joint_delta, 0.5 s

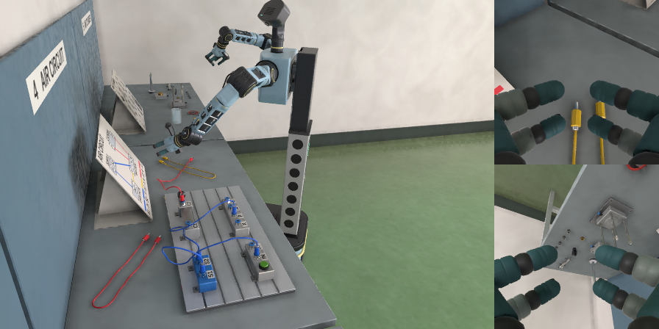R joints 112 70 -94 120 75 -95 -12, 488 -326 1115, 43 -25 -87, 52 86 0, 29, tips 19 -23 109, 19 23 109, -19 23 109, -19 -23 109. L joints -13 102 -38 95 52 28 125, 476 485 895, 81 -30 -50, -35 -94 0, 20, tips 19 18 109, 19 -18 109, -19 -18 109, -19 18 109. Torso joints 714. Base. Camera -220 1862 1586, 19 -87 -45, -97 -23 4

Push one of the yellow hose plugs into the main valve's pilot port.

R500499500500500500500499t500500500i500500500m500500500r500500500 L481454527475464486503501t500500500i500500500m500499500r500500500 B500500500
